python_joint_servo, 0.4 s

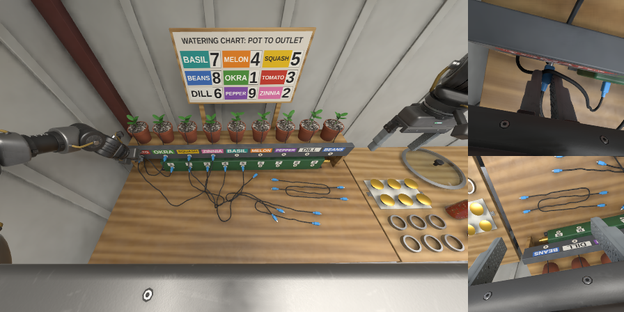R joints -24 132 17 114 -61 29 137, 423 -466 443, 0 0 -100, -1 100 0, 110. L joints 84 54 -119 80 -36 -9 -63, 600 487 146, 39 1 -92, 2 -100 -1, 13. Torso joints 912. Base. Head 0 52. Camera 119 0 781, 62 0 -78, 0 -100 0
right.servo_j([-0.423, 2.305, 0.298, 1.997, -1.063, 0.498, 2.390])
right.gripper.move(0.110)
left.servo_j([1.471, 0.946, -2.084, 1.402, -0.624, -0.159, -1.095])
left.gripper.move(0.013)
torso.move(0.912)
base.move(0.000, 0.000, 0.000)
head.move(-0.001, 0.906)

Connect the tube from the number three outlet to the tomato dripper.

right.servo_j([-0.430, 2.310, 0.302, 1.991, -1.059, 0.500, 2.392])
left.servo_j([1.465, 0.979, -2.075, 1.451, -0.586, -0.199, -1.099])
left.gripper.move(0.028)
base.move(0.001, 0.000, -0.002)
